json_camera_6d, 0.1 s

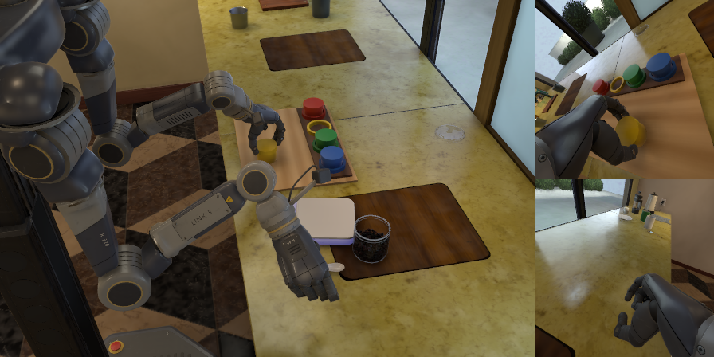R 113 194 999, 44 62 65, 24 61 -75, 12, tips 17 28 106, 18 66 108, 6 43 75, -10 40 66, -21 39 59. L -4 -86 1419, 3 74 67, -77 44 -46, 51, tips 15 -14 124, 24 -79 125, 6 -81 125, -10 -42 56, -22 -42 51. Base. Camera 887, -5 -77 -63
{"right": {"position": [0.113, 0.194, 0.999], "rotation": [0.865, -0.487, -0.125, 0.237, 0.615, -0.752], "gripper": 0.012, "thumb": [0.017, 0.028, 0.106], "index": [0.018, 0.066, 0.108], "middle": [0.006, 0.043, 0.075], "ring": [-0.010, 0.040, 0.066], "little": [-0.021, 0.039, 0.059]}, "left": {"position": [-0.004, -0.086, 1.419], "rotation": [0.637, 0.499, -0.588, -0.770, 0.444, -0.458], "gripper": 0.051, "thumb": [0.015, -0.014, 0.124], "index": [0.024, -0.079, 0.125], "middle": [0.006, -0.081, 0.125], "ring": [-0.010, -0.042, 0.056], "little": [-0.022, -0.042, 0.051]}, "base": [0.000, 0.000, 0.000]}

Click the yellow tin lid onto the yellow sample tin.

{"right": {"position": [0.113, 0.194, 0.999], "rotation": [0.865, -0.487, -0.125, 0.237, 0.615, -0.752], "gripper": 0.012, "thumb": [0.017, 0.028, 0.106], "index": [0.018, 0.065, 0.108], "middle": [0.006, 0.043, 0.075], "ring": [-0.010, 0.040, 0.066], "little": [-0.021, 0.039, 0.059]}, "left": {"position": [-0.004, -0.081, 1.423], "rotation": [0.637, 0.498, -0.588, -0.770, 0.444, -0.458], "gripper": 0.037, "thumb": [0.016, -0.027, 0.122], "index": [0.023, -0.073, 0.125], "middle": [0.006, -0.073, 0.124], "ring": [-0.011, -0.042, 0.057], "little": [-0.021, -0.041, 0.052]}, "base": [0.000, 0.000, 0.000]}
